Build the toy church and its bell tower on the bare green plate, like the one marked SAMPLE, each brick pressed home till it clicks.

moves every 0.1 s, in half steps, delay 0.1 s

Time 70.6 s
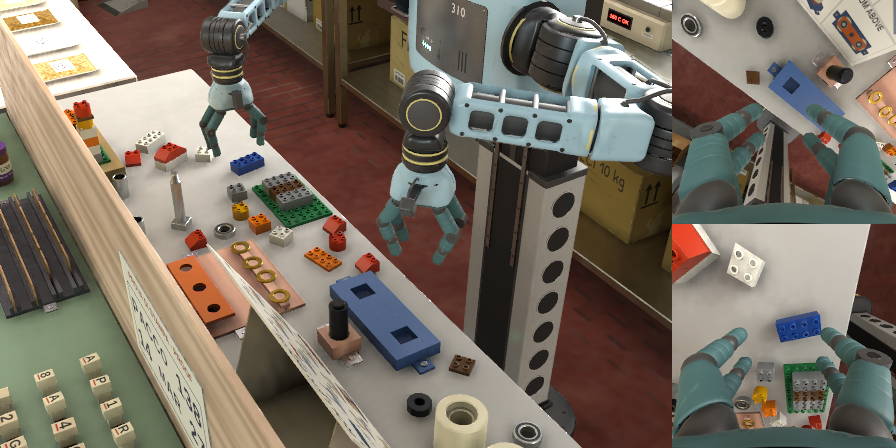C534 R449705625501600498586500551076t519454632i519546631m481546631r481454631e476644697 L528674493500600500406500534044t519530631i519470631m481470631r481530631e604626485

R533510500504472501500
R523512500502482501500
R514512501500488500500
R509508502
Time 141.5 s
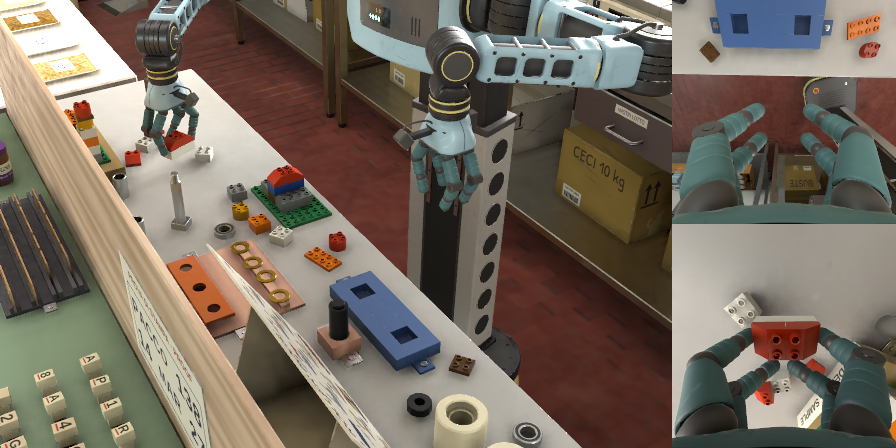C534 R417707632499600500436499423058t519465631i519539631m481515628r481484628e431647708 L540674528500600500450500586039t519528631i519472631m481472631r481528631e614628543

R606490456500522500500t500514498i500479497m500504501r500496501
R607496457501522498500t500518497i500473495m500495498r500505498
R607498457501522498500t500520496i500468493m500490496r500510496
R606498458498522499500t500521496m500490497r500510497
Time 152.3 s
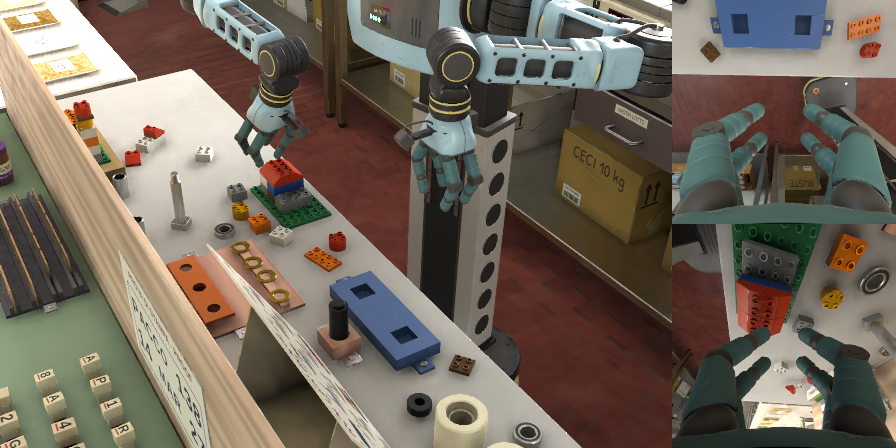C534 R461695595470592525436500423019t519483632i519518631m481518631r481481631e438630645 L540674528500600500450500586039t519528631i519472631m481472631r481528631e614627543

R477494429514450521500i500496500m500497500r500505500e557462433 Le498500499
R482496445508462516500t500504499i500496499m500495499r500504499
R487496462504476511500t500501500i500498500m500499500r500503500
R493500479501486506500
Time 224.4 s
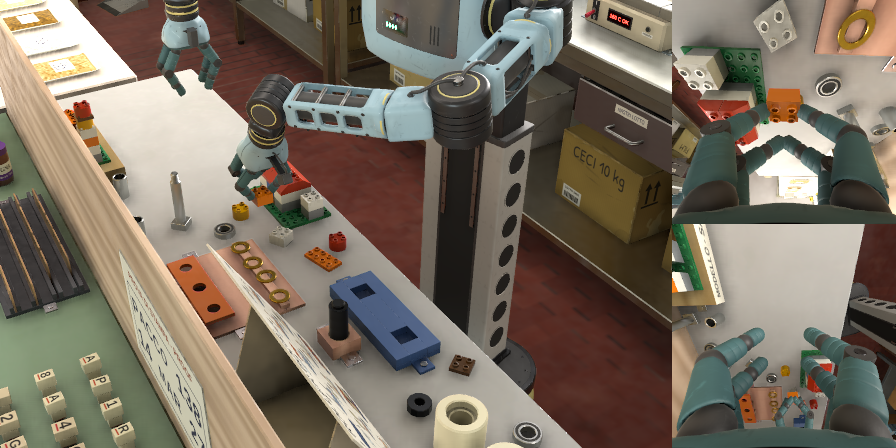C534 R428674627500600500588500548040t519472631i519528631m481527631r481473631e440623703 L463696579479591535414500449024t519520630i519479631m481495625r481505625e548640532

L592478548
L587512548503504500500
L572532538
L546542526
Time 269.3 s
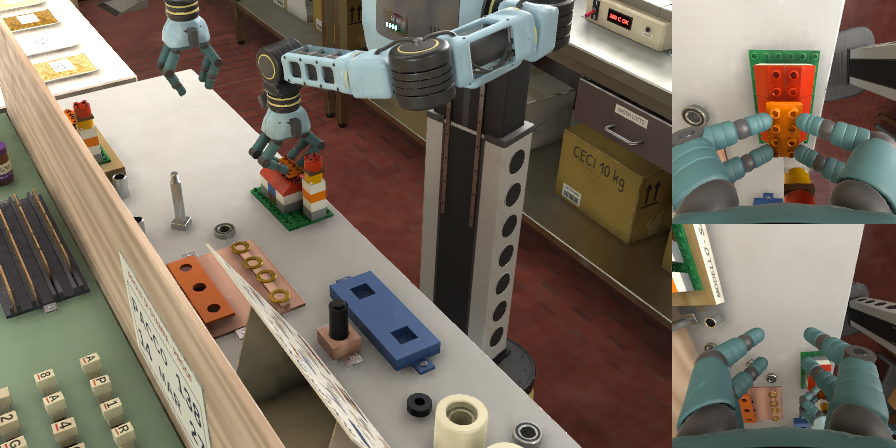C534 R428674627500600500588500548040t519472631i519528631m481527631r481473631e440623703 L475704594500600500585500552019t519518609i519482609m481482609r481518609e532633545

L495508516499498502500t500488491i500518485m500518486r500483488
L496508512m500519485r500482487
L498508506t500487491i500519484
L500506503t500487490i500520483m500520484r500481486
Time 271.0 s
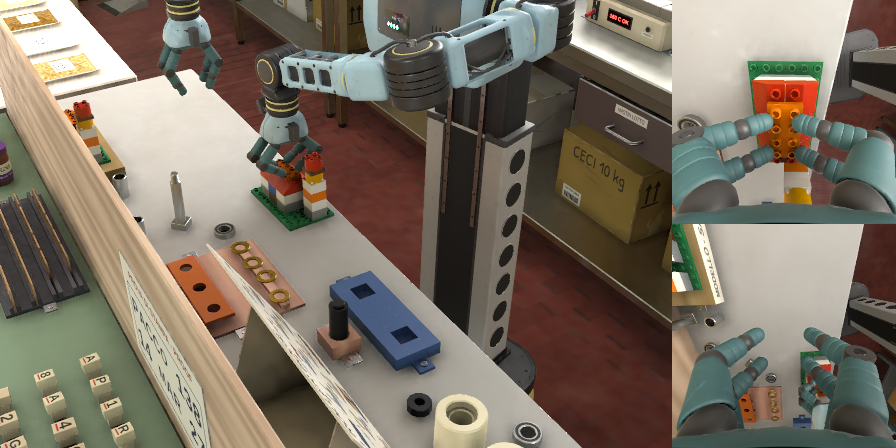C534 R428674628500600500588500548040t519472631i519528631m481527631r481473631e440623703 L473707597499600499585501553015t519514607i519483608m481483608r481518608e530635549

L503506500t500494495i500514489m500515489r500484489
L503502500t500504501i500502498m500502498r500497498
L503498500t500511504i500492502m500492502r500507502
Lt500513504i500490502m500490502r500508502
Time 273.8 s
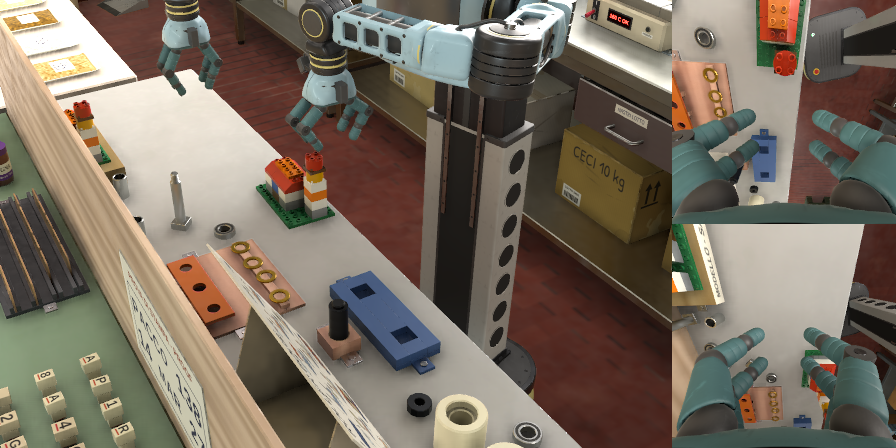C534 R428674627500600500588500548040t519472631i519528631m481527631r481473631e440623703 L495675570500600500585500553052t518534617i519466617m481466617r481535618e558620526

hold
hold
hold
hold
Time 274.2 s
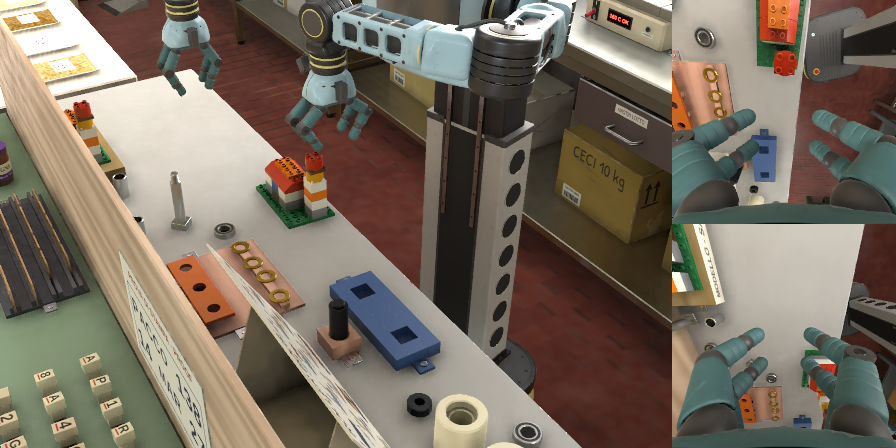C534 R428674627500600500588500548040t519472631i519528631m481527631r481473631e440623703 L495675570500600500585500553052t518534617i519466617m481466617r481535618e558620526

done
